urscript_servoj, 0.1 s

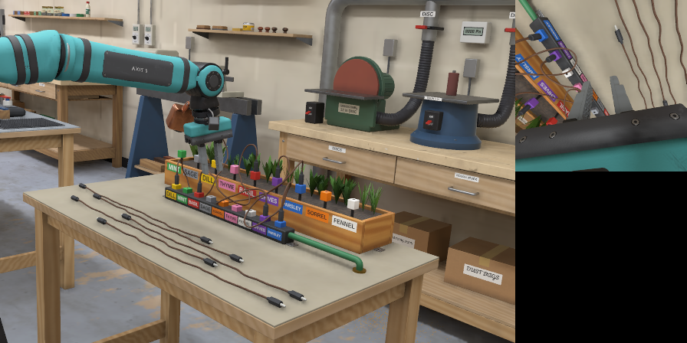R joints 13 5 92 -1 73 -77, 732 -156 184, 16 -6 -98, -89 42 -17, 29. Camera -398 -1068 505, 81 55 -22, 57 -82 6
servoj([0.2210, 0.0894, 1.6018, -0.0233, 1.2749, -1.3506])
rq_move(189)

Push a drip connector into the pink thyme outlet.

servoj([0.1817, 0.0865, 1.6641, -0.1818, 1.3094, -1.3872])
